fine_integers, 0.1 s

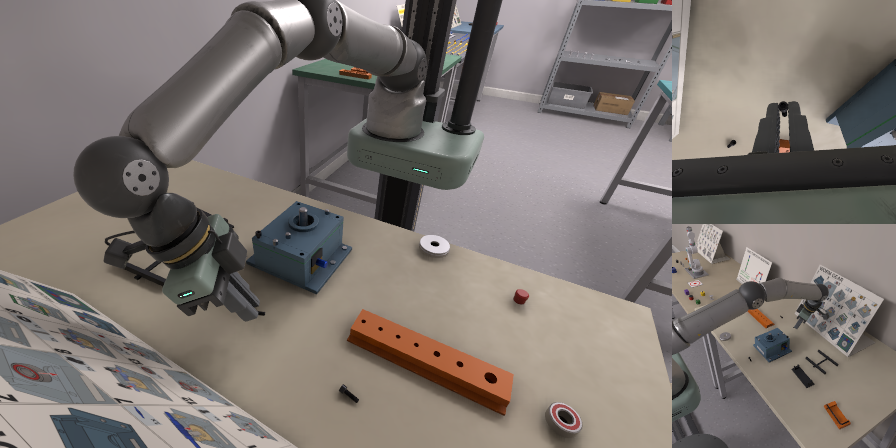R 690 43 51, -27 32 -91, -85 -53 7, 9. Base. Camera 919 285 421, -72 -37 -59, -47 88 4
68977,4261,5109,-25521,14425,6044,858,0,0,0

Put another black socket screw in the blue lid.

66656,4795,6786,-26795,17182,3703,50,-2,-2,-1
